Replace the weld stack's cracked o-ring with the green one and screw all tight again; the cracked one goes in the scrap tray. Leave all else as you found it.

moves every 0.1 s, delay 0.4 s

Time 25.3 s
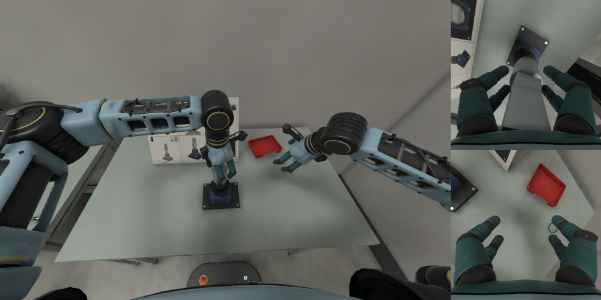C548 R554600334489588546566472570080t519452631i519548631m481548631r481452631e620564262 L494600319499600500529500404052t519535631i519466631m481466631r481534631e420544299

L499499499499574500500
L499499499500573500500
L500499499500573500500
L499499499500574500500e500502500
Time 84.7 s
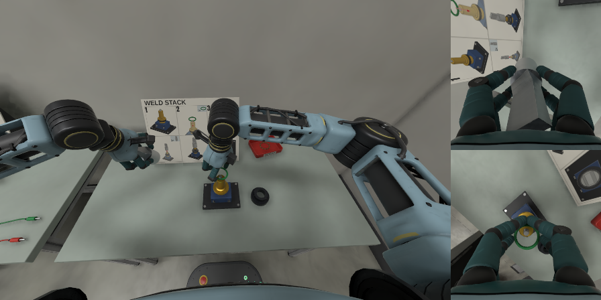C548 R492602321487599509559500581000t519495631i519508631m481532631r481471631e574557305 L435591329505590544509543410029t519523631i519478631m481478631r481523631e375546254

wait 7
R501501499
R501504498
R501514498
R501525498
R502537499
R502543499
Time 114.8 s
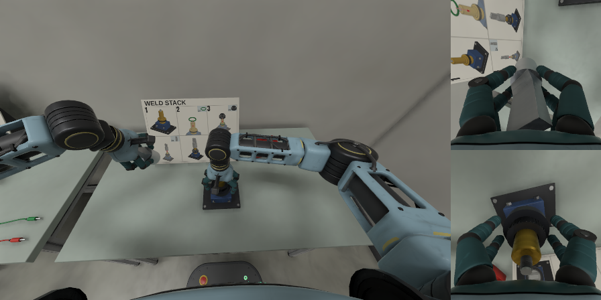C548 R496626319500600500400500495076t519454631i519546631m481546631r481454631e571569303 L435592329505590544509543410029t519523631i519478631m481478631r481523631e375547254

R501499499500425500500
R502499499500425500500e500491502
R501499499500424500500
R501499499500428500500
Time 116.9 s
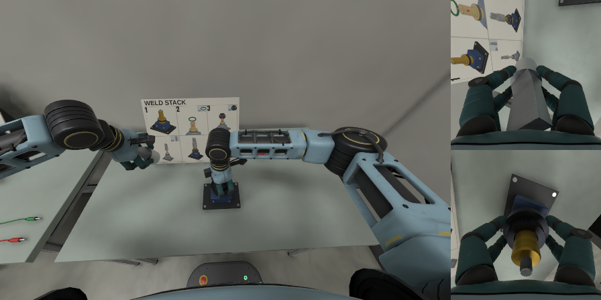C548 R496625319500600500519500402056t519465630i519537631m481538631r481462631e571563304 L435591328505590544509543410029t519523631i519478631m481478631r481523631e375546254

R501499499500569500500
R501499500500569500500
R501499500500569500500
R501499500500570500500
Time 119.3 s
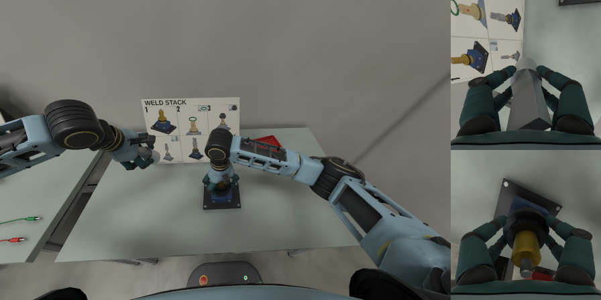C548 R496626319500600500591500542055t519465630i519536631m481538631r481463631e569582298 L435591328505590544509543410029t519523631i519478631m481478631r481523631e375546254

R503498498t500499500i500499500m500501500r500501500
R503497498t500498500i500502500m500502500r500498500
Rt500497500i500504500m500504500r500497500
R502490498t500491500i500510500m500511500r500491500
R502478499t500489501i500511500m500509500r500490500
R501463499i500508500m500506500r500494500e498481509 L509498498498497498500
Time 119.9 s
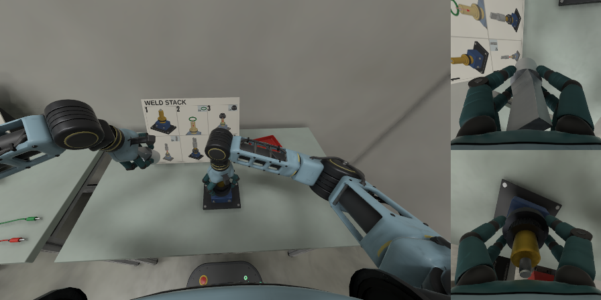C548 R496625319500600500591500541061t519461630i519538631m481539631r481460631e569582298 L435591328505590544509543410029t519523631i519478631m481478631r481523631e375546254

R500451499t499498501i500503500r500498500e500464515 L523498496495490496500
R506446500501498500500t499501500r500501500e508450517 L543497493491481493500
R516446503503494501500e519446513 L561496491487473490500e531485558
R533456508507487501500e536450504 L573496489484467489500e544483567
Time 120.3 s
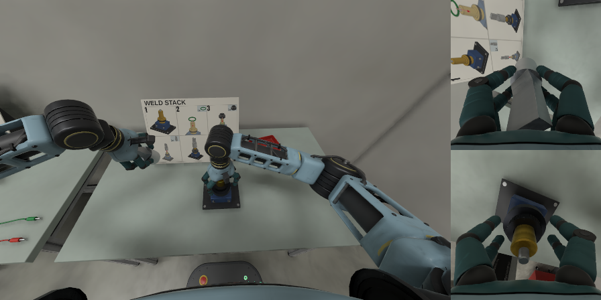C548 R496620319500600500592500540081t519451631i519548631m481548631r481451631e569580299 L435591328505590543510543410029t519523631i519478631m481478631r481523631e375546255

R551470513511479501500e554464491 L578496488483463490500e554483567
R564485516514474501500e566479479 L580496487483462492500e561487563
R571493518516471500500e572490467 L580496487483461494500e567490556
R573497518517470498500e571494458 L578496488484461495500e571493548
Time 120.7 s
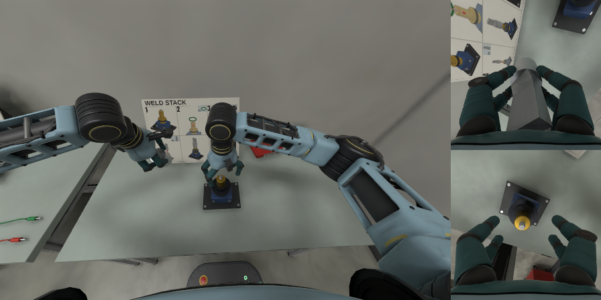C548 R500603320499600504589499545081t518452631i519548631m481548631r481452631e574564304 L452591326504595532537528412029t519523631i519478631m481478631r481523631e384542272

R573498519518470496500e567497450 L575497488485462497500e571496539
R572498519519470495500e562497443 L563500489488469498500e560499528
R571498518519471493500 L544506492491478499500e543502517
R564498516518474493500 L524509495495487499500
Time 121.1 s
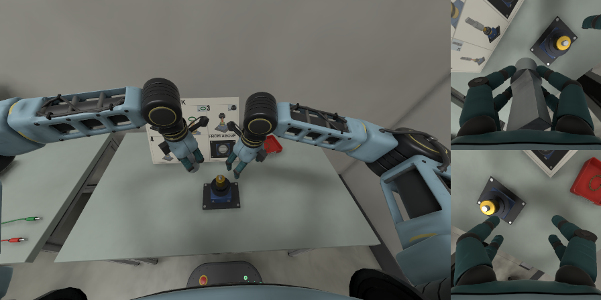C548 R521599326495598521571489569081t518452631i519548631m481548631r481452631e596558294 L478590322500599513574508433029t519523631i519478631m481478631r481523631e405538291

R553498513515479493500 L509507497
R536499509510486495500
R519499505506492496500
hold
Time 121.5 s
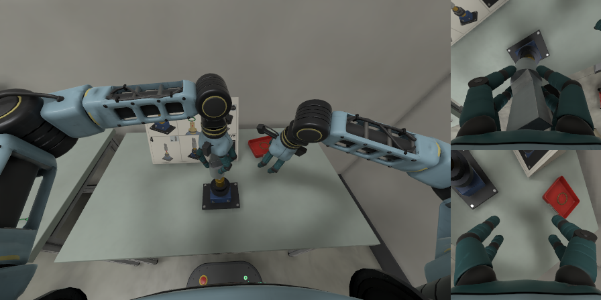C548 R544598333490592539544469584081t518452631i519548631m481548631r481452631e615556274 L494592319499600500591501458029t519523631i519478631m481478631r481523631e421538298

hold
hold
hold
hold
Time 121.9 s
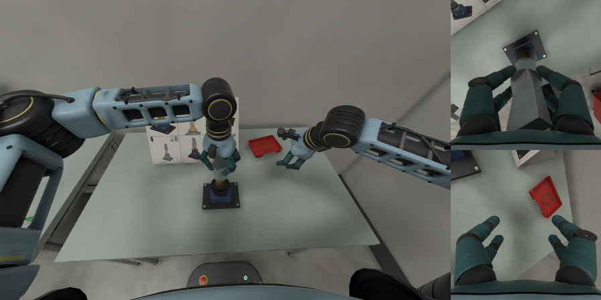C548 R554598336489588546531459586081t518452631i519548631m481548631r481452631e621555265 L496593319500600500591500459029t519523631i519478631m481478631r481523631e422539299

hold
L498498499
R498499498 L497498499
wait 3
R499499499
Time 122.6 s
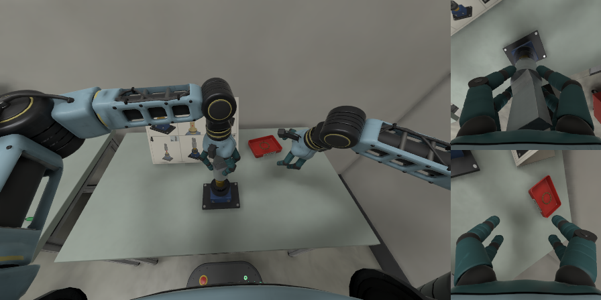C548 R554598336489588546531459586081t518452631i519548631m481548631r481452631e621555265 L495593319500600500591500459029t519523631i519478631m481478631r481523631e421539299

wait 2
L498500498
L498503498
L497505498500504500500
L498506499500510500500
L498505499500516500500
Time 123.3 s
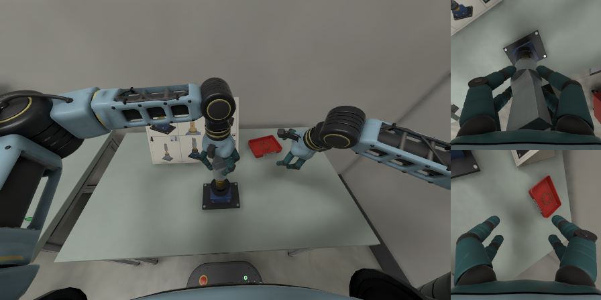C548 R554598336489588546531459586081t518452631i519548631m481548631r481452631e620555265 L495593319500600500591500459029t519523631i519478631m481478631r481523631e421539299

L499504499500519500500
L499502499500521500500
L499501498500521500500
L499500498500516500500
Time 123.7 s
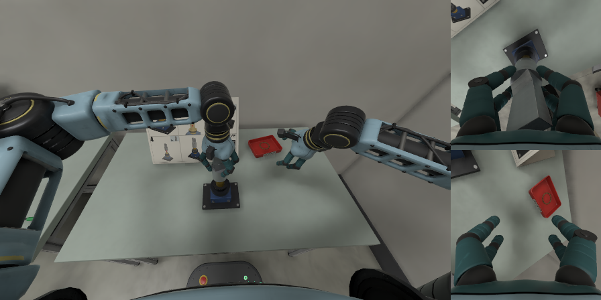C548 R554598336489588546531459586081t518452631i519548631m481548631r481452631e621555265 L495596319500600500587500451029t519523631i519478631m481478631r481523631e421540299

hold
L499499499500504500500
hold
hold
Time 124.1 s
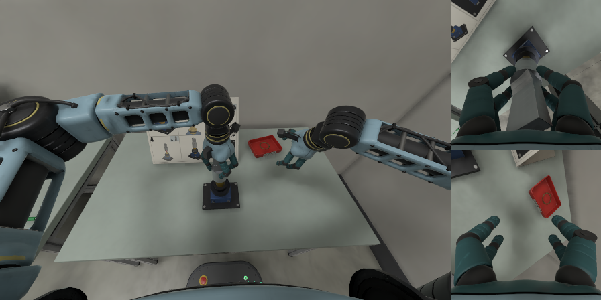C548 R554598336489588546531459586081t518452631i519548631m481548631r481452631e620555265 L495597319500600500574500433029t519523631i519478631m481478631r481523631e421541299

hold
L499501498
L499503498
L499503499500502500500
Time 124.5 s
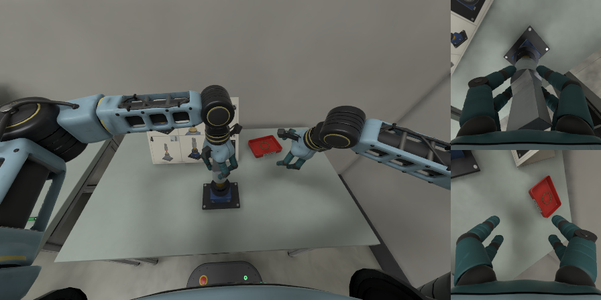C548 R554598336489588546531459586081t518452631i519548631m481548631r481452631e620555265 L495597319499600500572500430029t519523631i519478631m481478631r481523631e421542299

L499501499500507500500
L499499499500526500500
L500499498500546500500e500500500
L500499498500561500500
L500499498500567500500
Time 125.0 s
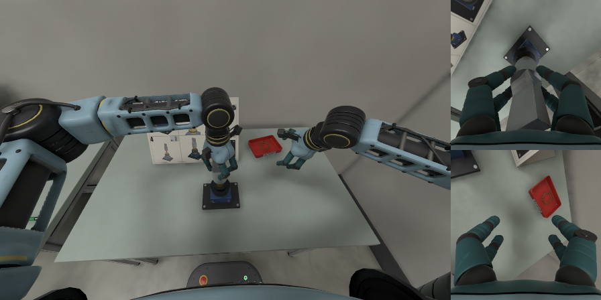C548 R554598336489588546531459586081t518452631i519548631m481548631r481452631e621555265 L495598319500600500570500428029t519523631i519478631m481478631r481523631e421542299

L500499498500569500500
L500499498500570500500e502504501
L500499498500570500500
L500499498500570500500
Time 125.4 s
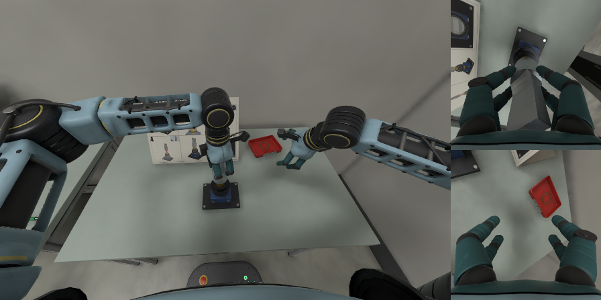C548 R554598336489588546531459586081t518452631i519548631m481548631r481452631e621555265 L495598319500600500518500402029t519523631i519478631m481478631r481523631e421543299

L500499498500570500500e500501500
L499499498500569500500
L499499498500569500500
L499499498500569500500
